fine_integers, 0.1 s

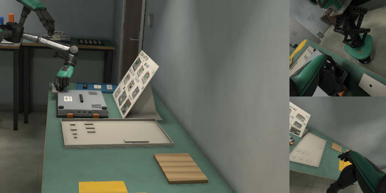R 438 -195 443, 0 0 -100, 100 0 0, 96, tips 15 -12 123, 21 106 124, 4 106 125, -13 107 122, -28 104 102. L 372 463 40, 0 1 -100, 23 97 1, 16, tips 18 -25 107, 17 -69 108, 6 -44 67, -10 -41 58, -22 -39 53. Base. Camera 906 -1664 658, -4 96 -27, 99 6 8
43809,-19530,44295,22205,22215,-18,9600,1495,-1203,12307,2111,10564,12424,395,10633,12533,-1254,10668,12163,-2815,10435,10223,37208,46315,4049,-3601,-31190,-99,1628,1776,-2490,10669,1697,-6870,10798,646,-4365,6725,-983,-4056,5811,-2159,-3932,5281,0,0,0

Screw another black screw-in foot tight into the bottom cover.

43823,-19574,44277,22204,22210,-14,9600,1492,-1200,12307,2112,10562,12425,393,10631,12533,-1256,10666,12164,-2816,10434,10224,37215,46454,4114,4341,-31166,-99,1644,1678,-2480,10669,1694,-6893,10803,645,-4356,7293,-995,-4096,6217,-2097,-3929,5599,-9,-7,-1
